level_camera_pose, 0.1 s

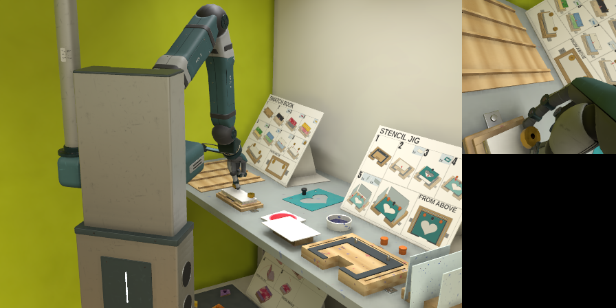R 21 641 1884, 0 100 1, 49 0 87, 2, tips 2 34 124, 28 57 125, 6 44 70. Base. Camera 683, 0 27 96, 100 0 0
R505660721500600501549500587002t500500500i500500500m500500500 B500500500

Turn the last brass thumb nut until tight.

R505660721500600500549500587000t511506499i494492496
